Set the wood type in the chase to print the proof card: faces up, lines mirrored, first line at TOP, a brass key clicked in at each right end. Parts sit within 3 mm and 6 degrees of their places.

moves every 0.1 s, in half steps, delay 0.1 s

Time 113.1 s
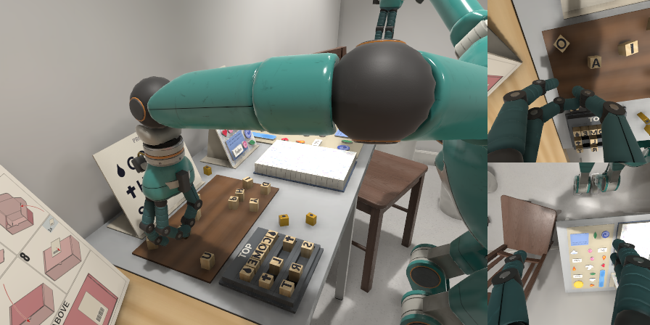C528 R596545499501600500452500412126t500425646i512574647m488574647e648509547 L463596369500600499571500570004t500514646i512477646m488509631e525524336

L455508523500524500500e472512553
L479504510500512502500
hold
hold
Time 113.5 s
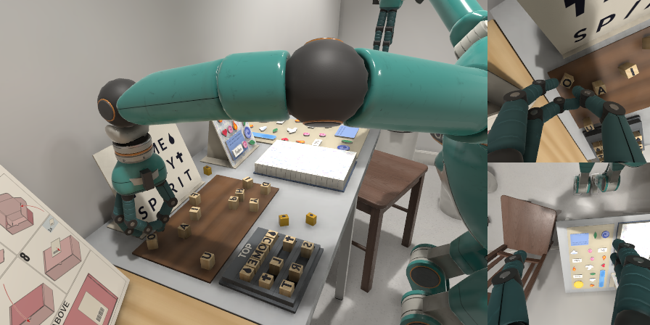C528 R596545499501600500452500412126t500425646i512574647m488574647e648509547 L455598373500600499581500558004t500514646i512477646m488509631e521526344

hold
L500500500500500500500
hold
L502502498
L504504496500502500500
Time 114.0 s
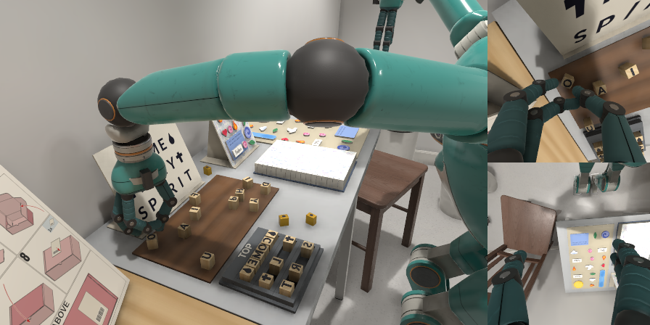C528 R596545499500600500452500412126t500425646i512574647m488574647e648509547 L455597373500600500581500558004t500514646i512477646m488509631e521526343

L506510497
L504518500
L500522500
L500520500
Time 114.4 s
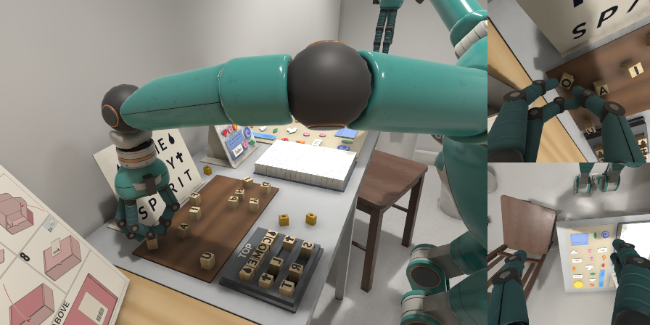C528 R596545499500600500452500412126t500425646i512574647m488574647e648509547 L455601373500600500582500557004t500514646i512477646m488509631e521527342

L500514500
L500506500
hold
hold
Li500503501
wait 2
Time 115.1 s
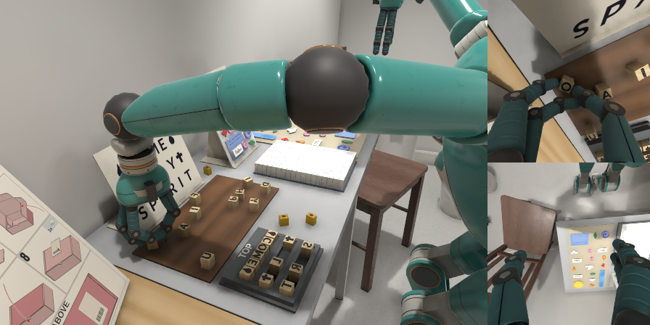C528 R596545499500600500452500412126t500425646i512574647m488574647e648509547 L455603373500600500582500557003t500514646i512478647m488509631e521528342

Li500504500
Li500505500
Li500505499
Li500505499
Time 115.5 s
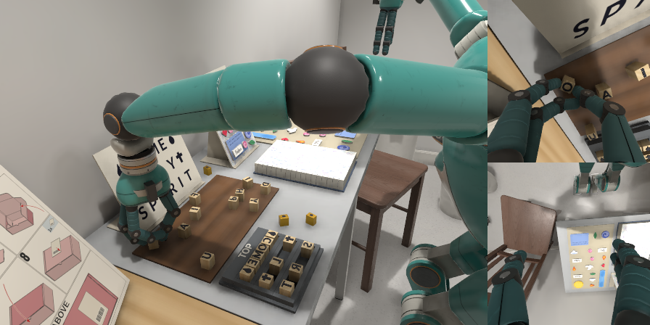C528 R596545499500600500452500412126t500425646i512574647m488574647e648509547 L455603373500600500582500557002t500514646i512481647m488509631e521528342

Li500506498
Li500506498
Lt500497499i500506498
Lt500495498
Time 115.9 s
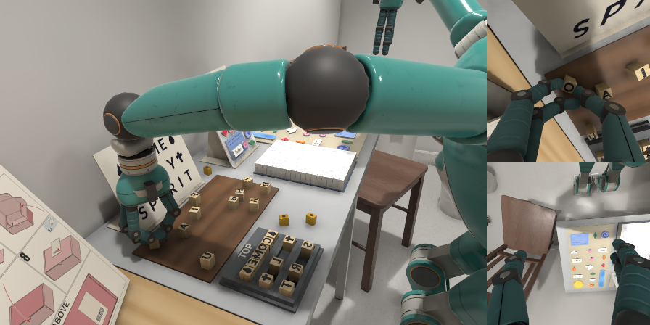C528 R596545499500600500452500412126t500425646i512574647m488574647e648509547 L455603373500600500582500557001t500515646i512485647m488509631e521528342

Lt500492498
L500498500t500492497
L500490500t500491497
L500478500t500491496
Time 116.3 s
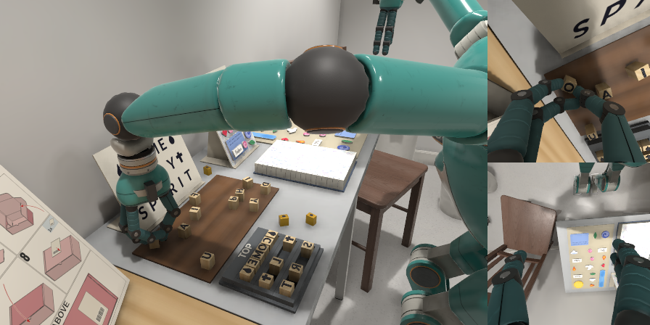C528 R596545499500600500452500412126t500425646i512574647m488574647e648509547 L455602373500600500582500557000t500514646i512485647m488509631e521527342

L500464500
L504458500500502500500
L523470494500510500500
L545486489500518500500
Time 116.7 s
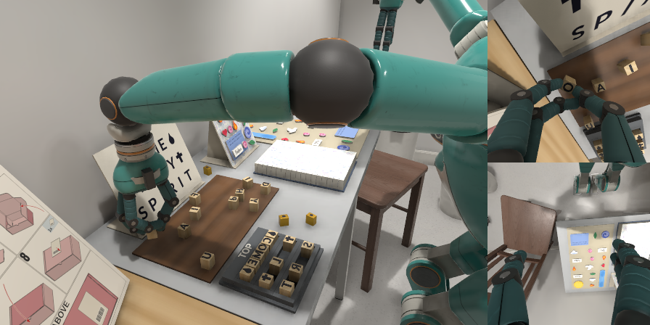C528 R596545499501600500452500412126t500425646i512574647m488574647e648509547 L456595373500600500583501556000t500513646i512484647m488509631e523525339

L573494480498528500500
L595494474498536500500
L604494471500538498500
L604498473500538498500
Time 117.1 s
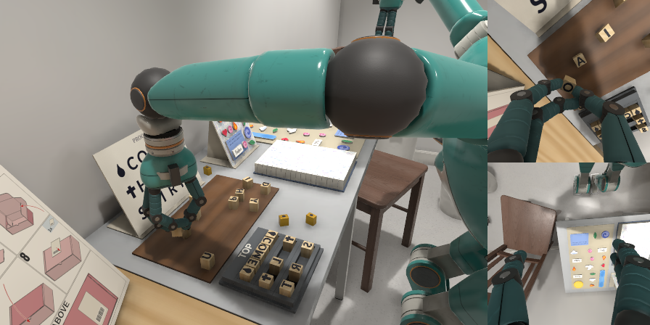C528 R596545499501600500452500412126t500425646i512574647m488574647e648509547 L471593369499600499592501539000t500513646i512484647m488509631e531524327

L604500473500540498500
L604502473500540498500
L604504473500538498500
L600506473500538498500e568534447
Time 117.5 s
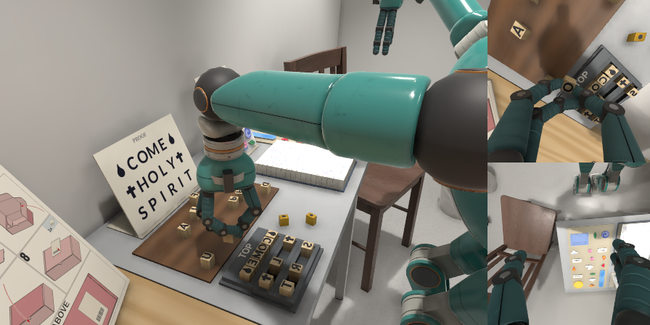C528 R596545499501600500452500412126t500425646i512574647m488574647e648509547 L497593363499600500600501506000t500513646i512484647m488509631e550529307

L579508478498530498500e552534461
L550506487500518498500
L525504495500510496500
hold
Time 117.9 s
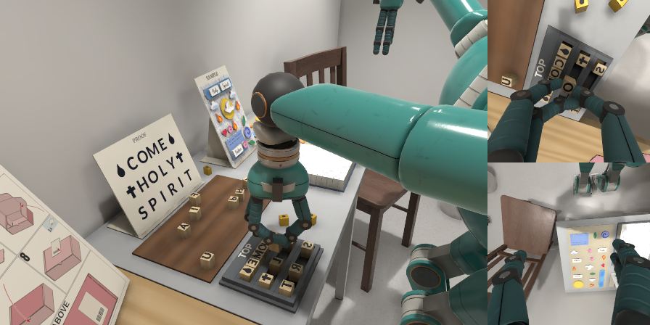C528 R596545499500600500452500412126t500425646i512574647m488574647e648509547 L512595359499600500599501486000t500513646i512484647m488509631e559535301

hold
hold
L498512498502492500500
L498524496502488502500
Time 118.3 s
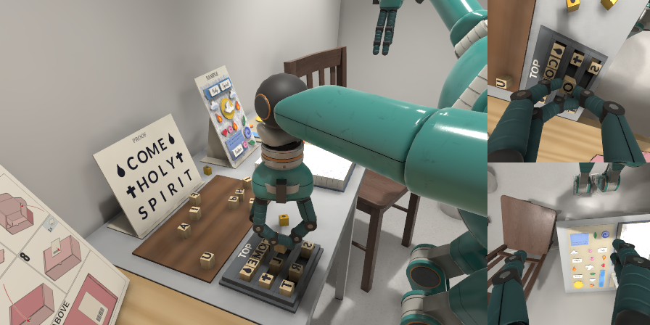C528 R596545499501600500452500412126t500425646i512574647m488574647e648509547 L513595359500600500599500486000t500513646i512484647m488509631e558534301

L500528496502492502500
L500524500
L500514500
hold
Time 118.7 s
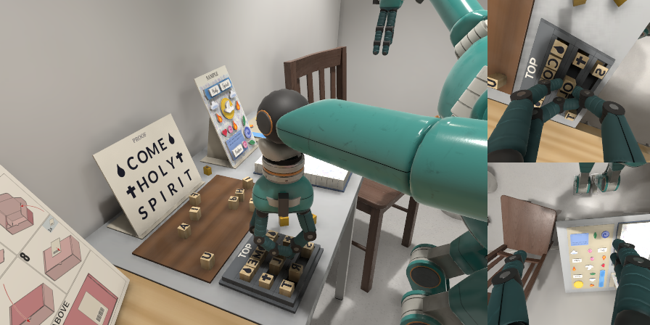C528 R596545499500600500452500412126t500425646i512574647m488574647e648509547 L512600359499600501600501491000t500513646i512484647m488509631e559535300

hold
hold
Lt500503499i500501500
Li500501500
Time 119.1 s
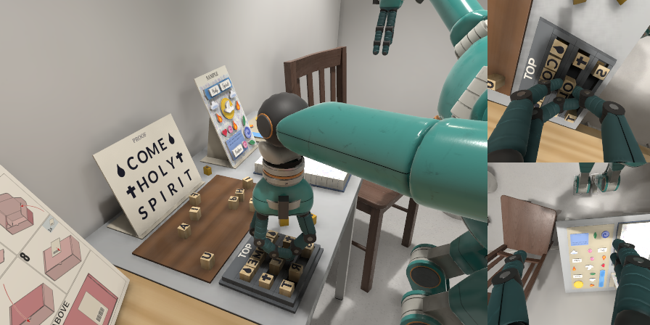C528 R596545499500600500452500412126t500425646i512574647m488574647e648509547 L513601359499600501600501491000t500514645i512484647m488509631e559535300

Lt500503499i500501500
Lt500504500i500500499
Lt500505501i500500499
Li500499500
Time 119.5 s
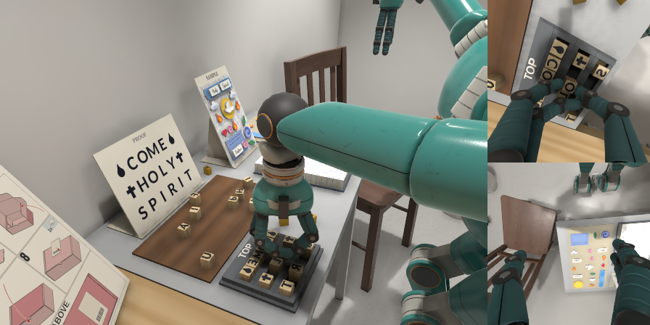C528 R596545499500600500452500412126t500425646i512574647m488574647e648509547 L513601359499600501600501491004t500519645i512484646m488511630e559535300

Li500500501
hold
hold
Lt500499500
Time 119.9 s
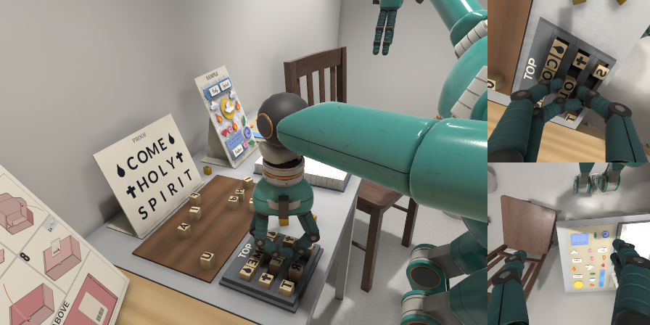C528 R596545499500600500452500412126t500425646i512574647m488574647e648509547 L513601359499600501600501491007t500521646i512484647m488511630e560535300

hold
L500492500
L500476500
L497472512500498500500
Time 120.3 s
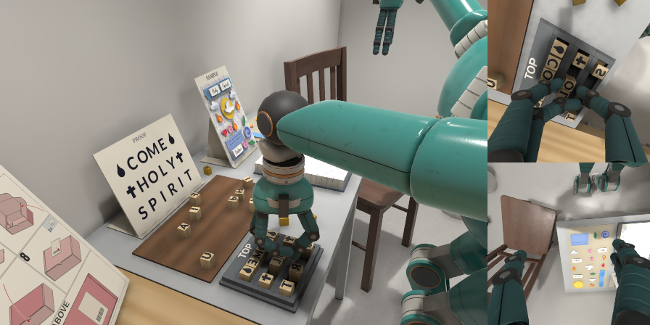C528 R596545499501600500452500412126t500425646i512574647m488574647e648509547 L513598359499600502600501491006t500520646i512484647m488511630e560535300

L489484531500494500500
L480492554500492500500
L471496577498488500500
L468496589498484500500
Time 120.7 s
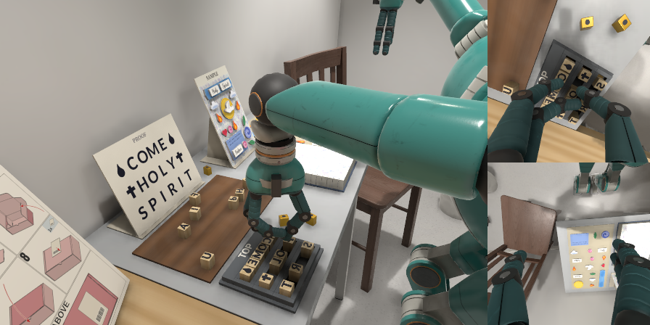C528 R596545499500600500452500412126t500425646i512574647m488574647e648509547 L508596370499600501600501498006t500520646i512484647m488511630e549529307

L468498593500484500500
L468500593502486500500
L470502593500484500500e437468584
L470504593500484500500
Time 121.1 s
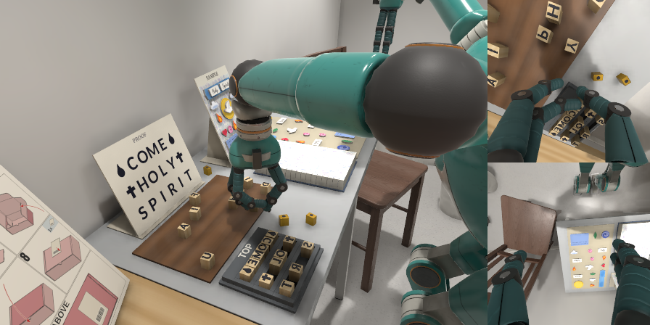C528 R596545499501600500452500412126t500425646i512574647m488574647e648509547 L501596390500600500599500510005t500520646i512484647m488511630e533522325

L468506593500484500500
L473508580500488500500
L480506556502492500500
L489504531502494500500
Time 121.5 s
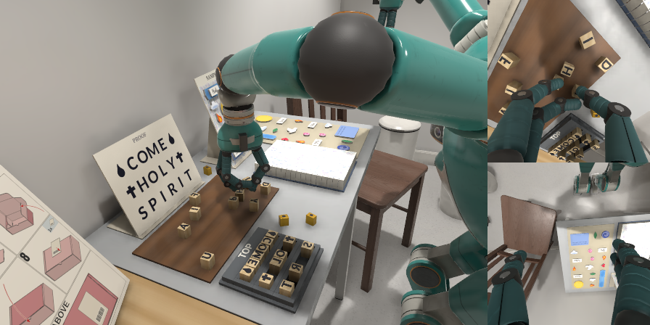C528 R596545499501600500452500412126t500425646i512574647m488574647e648509547 L495597407500600499598500520005t500520646i512484647m488511630e524519341

L497502512
L500500502
hold
hold
L498512500500502502500
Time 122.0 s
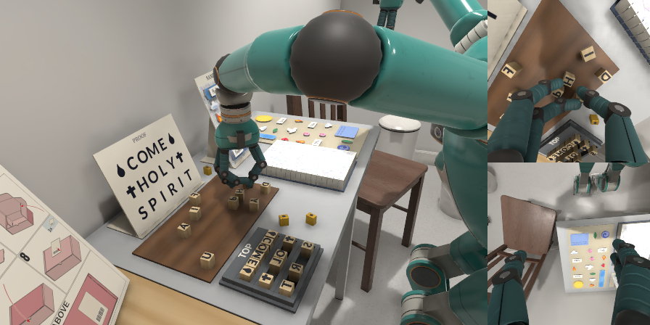C528 R596545499500600500452500412126t500425646i512574647m488574647e648509547 L495597408500600500598500521005t500520646i512484647m488511630e523519343

L496524500
L498526500
L500522502e497502506
L500514500e500498504
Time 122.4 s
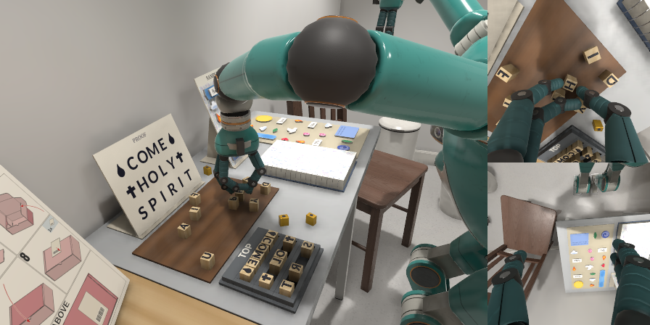C528 R596545499501600500452500412126t500425646i512574647m488574647e648509547 L494602408499600499598501520005t500520646i512484647m488511630e522521344

hold
hold
Lt500496500i500503500
Li500506498
Lt500495500i500506498
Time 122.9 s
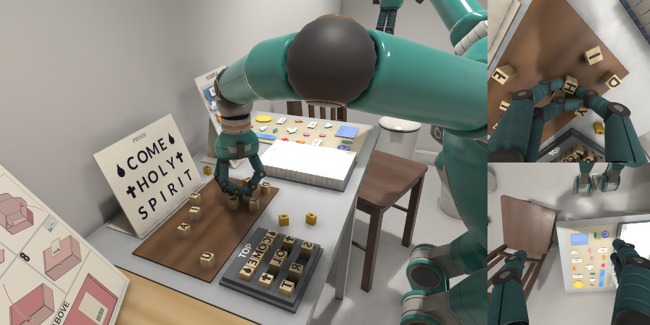C528 R596545499500600500452500412126t500425646i512574647m488574647e648509547 L494603408499600500598501520002t500518646i512486647m488511630e523520344

Lt500495500i500506498
Li500507498
Lt500494499
Lt500493498
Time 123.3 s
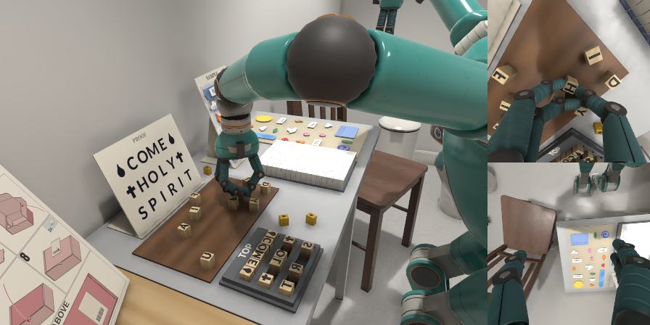C528 R596545499500600500452500412126t500425646i512574647m488574647e648509547 L494603408499600500598501520001t500517647i512488647m488510630e523520344

L500500500t500491497
Lt500490496i500506497
hold
hold
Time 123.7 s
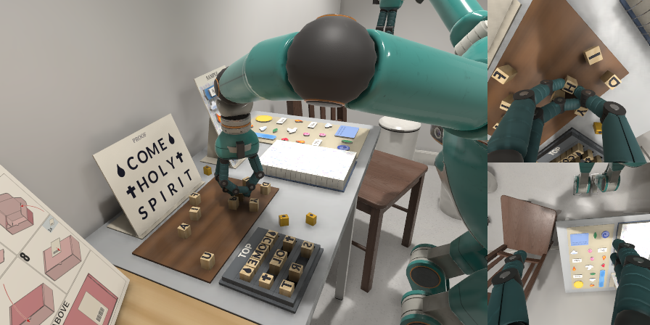C528 R596545499501600500452500412126t500425646i512574647m488574647e648509547 L494603408499600500598501520000t500515646i512486647m488510630e523520344

L500488500
L500476500
L500464500
L502460496
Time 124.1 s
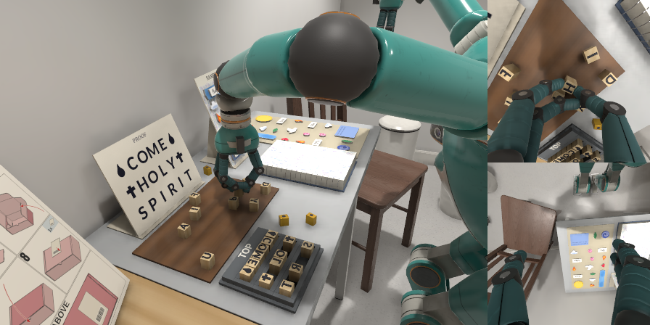C528 R596545499500600500452500412126t500425646i512574647m488574647e648509547 L494598408499600500598501520000t500515646i512486647m488510630e523519343

L508472483500504500500
L516486464500508500500
L525494440500510500500
L532494423500512502500
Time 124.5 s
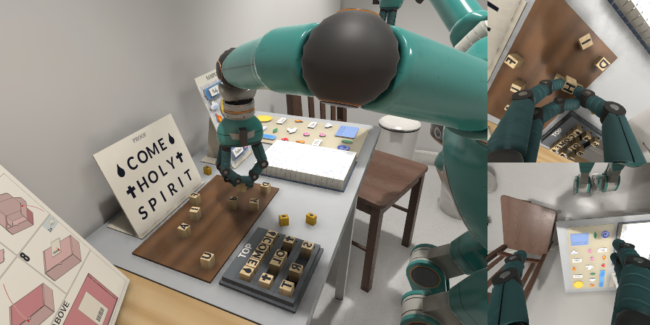C528 R596545499500600500452500412126t500425646i512574647m488574647e648509547 L498594401499600500599501515000t500515646i512486647m488510630e528519334

L535496415500514502500
L537498416500514500500
L537500416500514500500
L535502415500514502500
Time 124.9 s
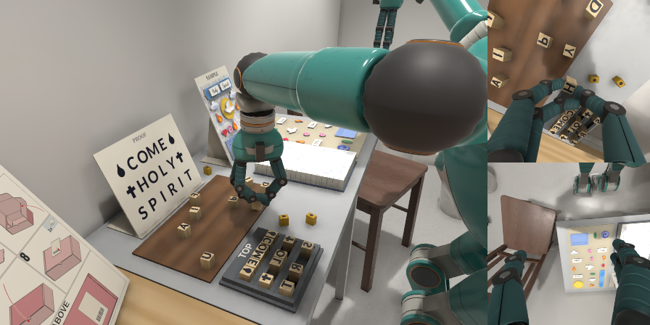C528 R596545499500600500452500412126t500425646i512574647m488574647e648509547 L505593385498600501600502506000t500515646i512486647m488510631e537523320

L536506413500514502500
L535506417498514500500e573540438
L527506439498512500500
L518506462500508500500
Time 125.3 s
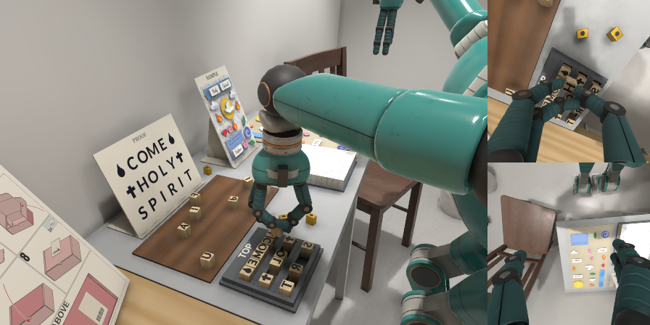C528 R596545499500600500452500412126t500425646i512574647m488574647e648509547 L513594366496600501600504494000t500515646i512486647m488510631e556533303

L510504481
L503500494
hold
hold
L500512500497498494500
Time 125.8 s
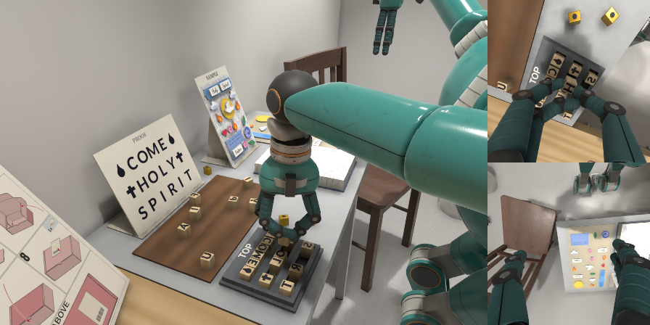C528 R596545499501600500452500412126t500425646i512574647m488574647e648509547 L514595363496600502600504492000t500515646i512486647m488510631e558534301

L500524502497496490500
L498528502499496494500
L498524500
L500514500
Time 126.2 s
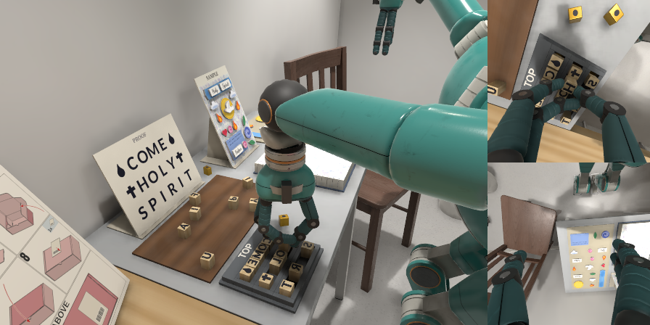C528 R596545499501600500452500412126t500425646i512574647m488574647e648509547 L514599364501600500600499495000t500515646i512486647m488510631e555533303

hold
hold
hold
hold
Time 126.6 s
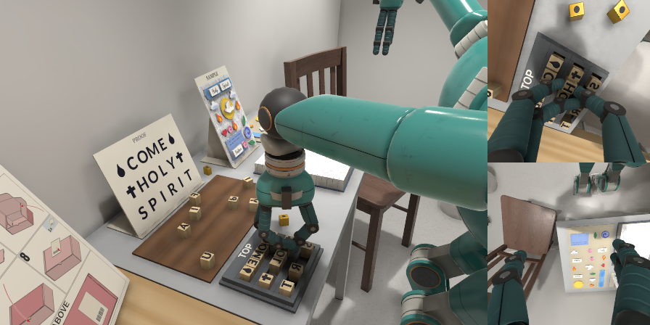C528 R596545499500600500452500412126t500425646i512574647m488574647e648509547 L515600364501600500600499495000t500515646i512486647m488510631e555533303

Lt500503499i500501500
Li500501500
Lt500503499i500501500
Lt500503499
Lt500504500
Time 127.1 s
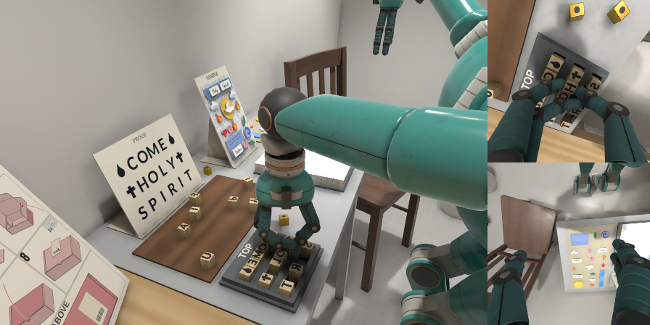C528 R596545499500600500452500412126t500425646i512574647m488574647e648509547 L514600364501600500600499495003t500518645i512486647m488511630e555533303

Lt500505500
Lt500502501i500499500
Li500499500
Lt500498501
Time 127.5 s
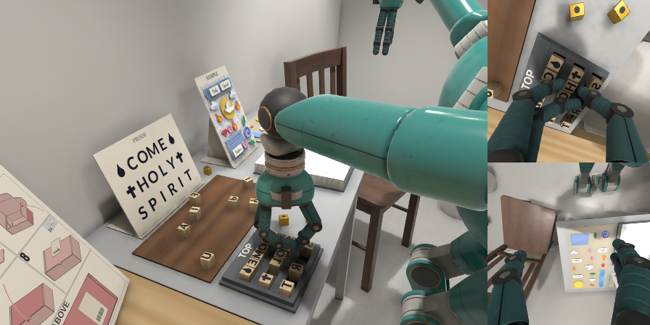C528 R596545499500600500452500412126t500425646i512574647m488574647e648509547 L514600364501600500600499495006t500522645i512486647m488511630e555533303

hold
Lt500499500
hold
hold
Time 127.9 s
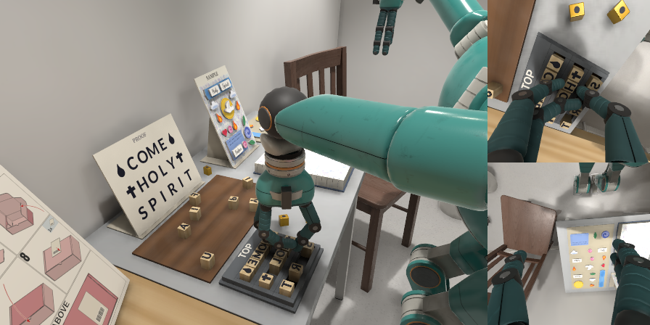C528 R596545499500600500452500412126t500425646i512574647m488574647e648509547 L514600364501600500600499495005t500521646i512486647m488511630e555533303

L500484500
L500472502
L496478518500496500500
L488488539500492500500
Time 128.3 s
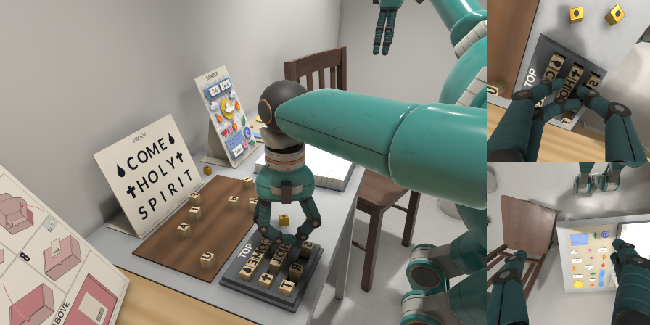C528 R596545499500600500452500412126t500425646i512574647m488574647e648509547 L514597364501600500600499495005t500521646i512486647m488511630e555532303

L479494562500488500500
L475496578500486500500
L473498584500484502500
L473502584500484502500
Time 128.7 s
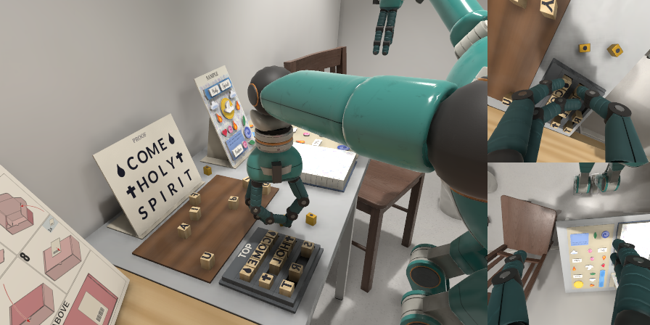C528 R596545499501600500452500412126t500425646i512574647m488574647e648509547 L510595378501600500600499504005t500521646i512486647m488511630e541526315

L473504586500484502500e441466576
L475506582502484502500
L481506564502488502500
L488508541502492500500
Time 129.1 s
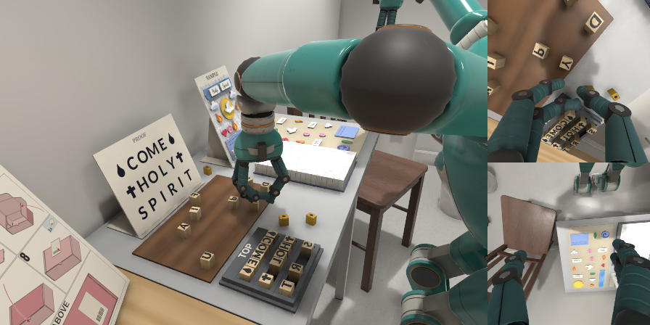C528 R596545499500600500452500412126t500425646i512574647m488574647e648509547 L504596396500600499599501517005t500521646i512486647m488511630e530520330

L494504519
hold
hold
hold
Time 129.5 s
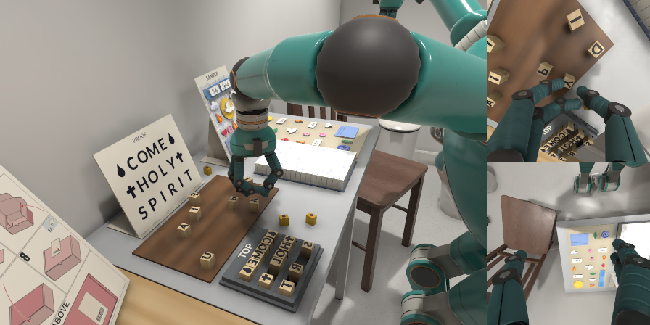C528 R596545499501600500452500412126t500425646i512574647m488574647e648509547 L503597400500600500598500519005t500521646i512486647m488511630e529520333

L496512500
L494524499
L496526500
L500522500
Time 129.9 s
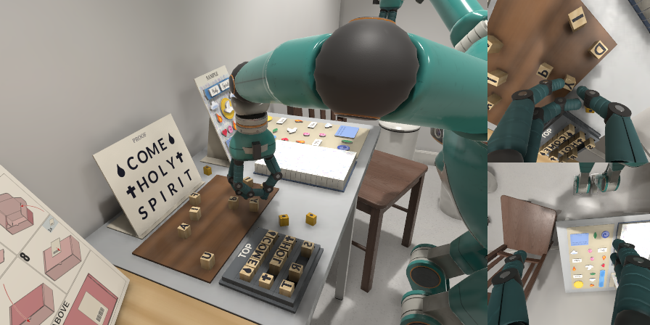C528 R596545499500600500452500412126t500425646i512574647m488574647e648509547 L502600399500600500598500519005t500521646i512486647m488511630e528521333

L500512500
hold
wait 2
Lt500495500i500505499
hold
